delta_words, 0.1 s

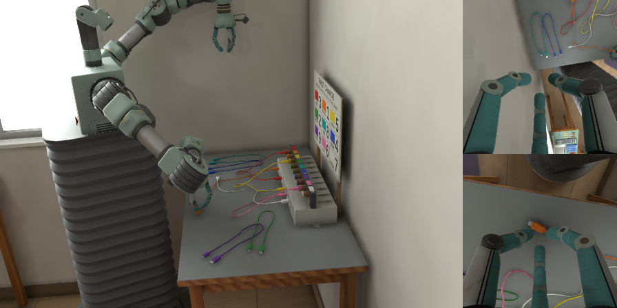R -183 865 1561, 1 100 4, 31 -4 95, 24, tips 0 -19 147, 18 10 147, -17 10 146. L -46 375 2043, 0 100 0, 37 0 -93, 30, tips 0 23 147, 20 -11 147, -20 -11 147. Camera 902, -3 39 92, 100 7 0

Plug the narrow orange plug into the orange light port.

R left 6 down 16 near 1 cw 1 open 1i500500500m500500500 L right 0 open 1t500500500i501500500m500500500
